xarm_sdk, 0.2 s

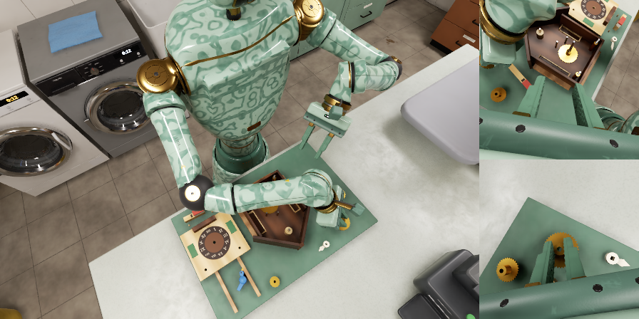R 592 29 67, 44 37 -82, 65 -76 0, 15. L 401 31 204, 23 -60 -77, -93 -36 0, 40. Base. Camera 616 -284 808, -43 19 -88, 52 85 -7
right.set_servo_cartesian([592.0, 29.0, 67.2, 179.9, -35.0, 40.6])
right.set_gripper_position(113)
left.set_servo_cartesian([400.6, 30.7, 204.4, 179.8, -39.8, -68.9])
left.set_gripper_position(309)
base.move(0.0, 0.0, 0.0)

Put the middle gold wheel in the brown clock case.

right.set_servo_cartesian([581.3, 14.2, 97.6, 179.9, -35.0, 43.1])
right.set_gripper_position(0)
left.set_servo_cartesian([400.2, 30.6, 204.8, 179.8, -39.7, -68.9])
base.move(0.2, 0.2, 0.0)
